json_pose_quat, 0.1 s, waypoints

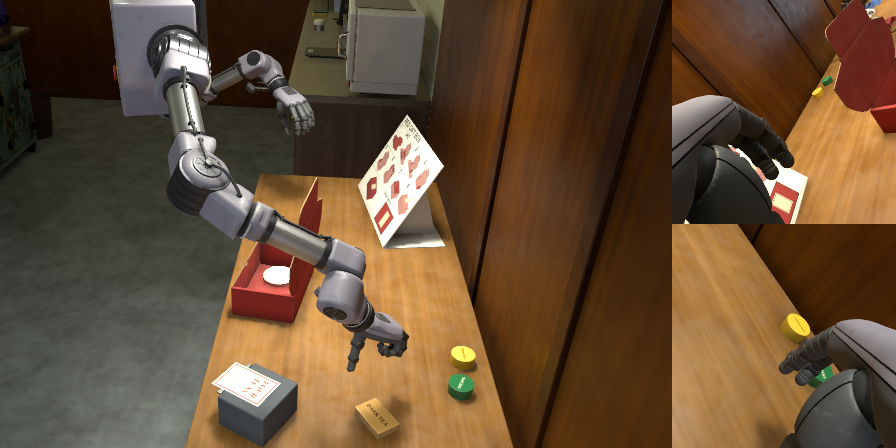R 344 -666 891, 0 0 -100, 97 23 0, 95, tips 15 -8 124, 26 102 125, 5 102 125, -11 40 66, -27 38 60. L 401 192 1050, 12 -32 -94, -32 88 -34, 52, tips 15 -13 124, 24 -81 125, 5 -80 126, -14 -81 121, -35 -81 109. Base. Camera -93 -1593 1763, 30 82 -49, 95 -31 5
{"right": {"position": [0.344, -0.666, 0.891], "rotation": [0.000, 0.621, 0.784, 0.002], "gripper": 0.095, "thumb": [0.015, -0.008, 0.124], "index": [0.026, 0.102, 0.125], "middle": [0.005, 0.102, 0.125], "ring": [-0.011, 0.040, 0.066], "little": [-0.027, 0.038, 0.060]}, "left": {"position": [0.401, 0.192, 1.050], "rotation": [0.029, -0.171, 0.970, -0.171], "gripper": 0.052, "thumb": [0.015, -0.013, 0.124], "index": [0.024, -0.081, 0.125], "middle": [0.005, -0.080, 0.126], "ring": [-0.014, -0.081, 0.121], "little": [-0.035, -0.081, 0.109]}, "base": [0.000, 0.000, 0.000]}

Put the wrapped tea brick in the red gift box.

{"right": {"position": [0.344, -0.665, 0.891], "rotation": [-0.004, 0.618, 0.786, 0.006], "gripper": 0.096, "little": [-0.027, 0.038, 0.058]}, "left": {"position": [0.400, 0.191, 1.050], "rotation": [0.030, -0.171, 0.970, -0.170], "gripper": 0.053, "little": [-0.035, -0.080, 0.109]}, "base": [-0.011, -0.043, 0.006]}
